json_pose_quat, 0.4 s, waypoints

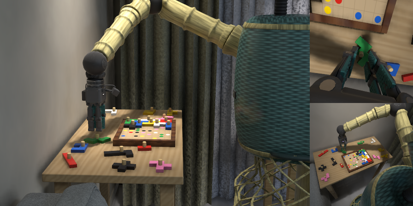R 708 47 64, 0 0 -100, 13 99 0, 28. Camera 407 1597 502, 5 -97 -22, -100 -5 0
{"arm": {"position": [0.708, 0.047, 0.064], "rotation": [0.002, 0.064, 0.998, 0.000], "gripper": 0.028}}

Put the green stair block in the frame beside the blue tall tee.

{"arm": {"position": [0.708, 0.046, 0.042], "gripper": 0.025}}
